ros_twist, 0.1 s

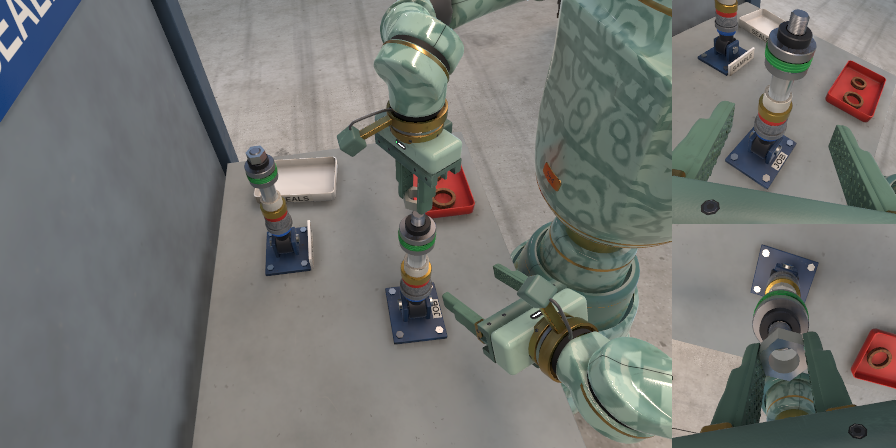R 442 120 1094, 0 1 -100, 42 -91 -1, 29. L 393 249 1039, 30 -86 -42, -94 -33 0, 72. Base. Camera 564 537 1562, -1 -65 -76, -98 15 -12

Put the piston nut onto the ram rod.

right_twist: {linear: {x: -0.007, y: 0.005, z: -0.002}, angular: {x: 0.00, y: 0.00, z: 0.00}}
right_gripper: {position: 0.019}
left_twist: {linear: {x: 0.000, y: 0.000, z: 0.000}, angular: {x: 0.00, y: 0.00, z: 0.00}}
left_gripper: {position: 0.072}
cmd_vel: {linear: {x: 0.000, y: 0.000}, angular: {z: 0.00}}
